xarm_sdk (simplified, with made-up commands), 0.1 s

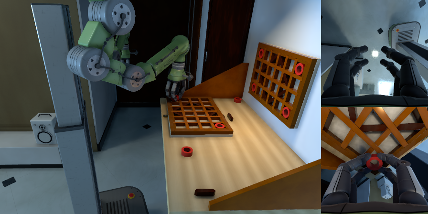R 380 -21 47, -4 4 -100, -87 -49 1, 13, tips 19 -15 146, 18 15 146, -18 15 146, -18 -15 146. L 204 481 57, 1 0 -100, -18 -98 0, 30, tips 18 23 147, 18 -23 147, -18 -23 147, -18 23 147. Base. Camera 20 -927 445, 27 86 -43, 96 -29 1
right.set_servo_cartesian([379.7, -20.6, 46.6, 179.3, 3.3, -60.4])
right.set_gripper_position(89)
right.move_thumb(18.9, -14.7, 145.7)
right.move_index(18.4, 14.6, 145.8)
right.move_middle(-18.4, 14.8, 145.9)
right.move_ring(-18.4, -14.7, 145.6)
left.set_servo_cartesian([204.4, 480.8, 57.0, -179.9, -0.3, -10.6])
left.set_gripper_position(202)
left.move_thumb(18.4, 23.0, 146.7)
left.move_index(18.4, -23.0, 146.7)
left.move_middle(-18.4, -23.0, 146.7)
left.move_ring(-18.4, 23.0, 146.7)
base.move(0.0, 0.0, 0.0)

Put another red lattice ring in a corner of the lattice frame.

right.set_servo_cartesian([380.3, -21.0, 42.9, 179.4, 2.9, -60.4])
right.set_gripper_position(2)
right.move_thumb(18.4, -7.5, 142.8)
right.move_index(19.4, 3.6, 141.4)
right.move_middle(-17.4, 4.7, 142.5)
right.move_ring(-17.9, -2.9, 141.5)
left.set_servo_cartesian([204.5, 481.0, 56.9, -179.9, -0.4, -10.6])
left.set_gripper_position(201)
left.move_thumb(18.4, 22.7, 146.9)
left.move_index(18.4, -22.6, 146.9)
left.move_middle(-18.4, -22.6, 146.9)
left.move_ring(-18.4, 22.6, 146.9)
base.move(0.0, 0.1, 0.0)
